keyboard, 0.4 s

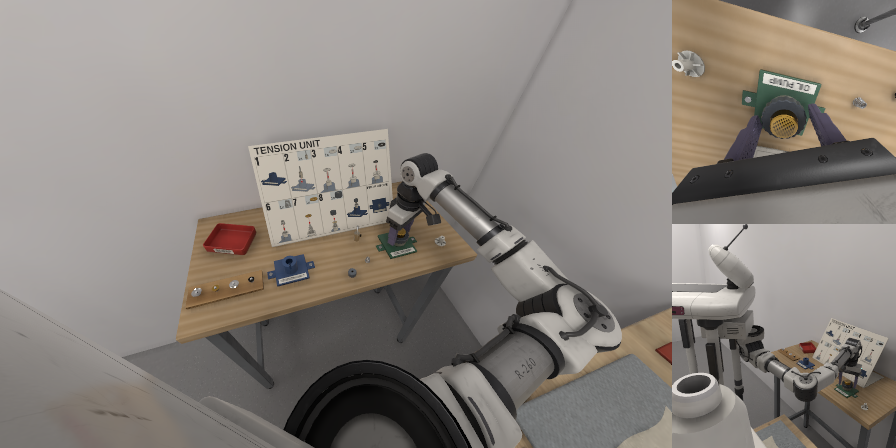R 193 505 457, 0 100 0, -73 0 -68, 66. Base. Head 21 45. Camera 552, 0 71 70, 100 0 0

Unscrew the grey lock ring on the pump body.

> a1 e48
